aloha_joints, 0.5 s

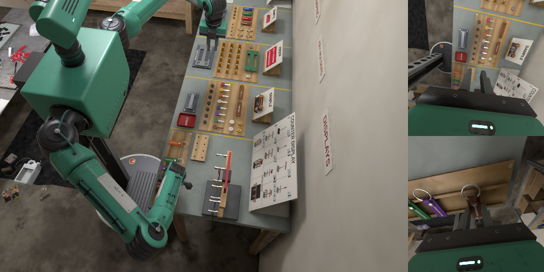R joints 70 34 -122 112 78 -61 -100, 312 -150 45, -37 -1 -93, 0 -100 0, 26. L joints 88 74 -70 121 99 -105 -42, 456 377 461, -1 0 -100, 100 0 -1, 21. Torso joints 828. Base. Camera 578 -593 1299, -8 51 -85, 99 17 1
[1.529, 1.285, -1.224, 2.111, 1.724, -1.841, -0.726, 0.19, 1.218, 0.599, -2.137, 1.950, 1.359, -1.057, -1.740, 0.23, 0.828, 0.000, 0.000, 0.000]

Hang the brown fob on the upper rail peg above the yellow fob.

[1.529, 1.285, -1.223, 2.110, 1.724, -1.842, -0.726, 0.19, 1.317, 0.628, -2.138, 2.126, 1.047, -1.106, -1.477, 0.00, 0.828, 0.000, 0.000, 0.000]
